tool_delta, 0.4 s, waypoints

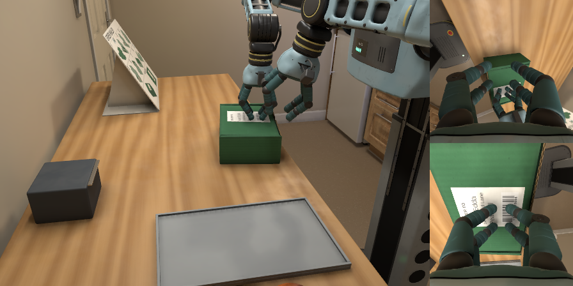R 105 351 897, -4 100 0, 100 4 -2, 13, tips 19 -14 131, 19 14 131, -19 14 131, -19 -15 131. L 137 277 734, -30 94 14, -95 -31 2, 30, tips 19 23 131, 19 -23 131, -19 -23 131, -19 23 131. Base. Camera 1322, -1 44 90, 100 2 0

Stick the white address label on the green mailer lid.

R522518502500500499502t500500500i500501500m500501500r500500500 L500500500500500500499t500500500i500500500m500500500r500500500 B500500500
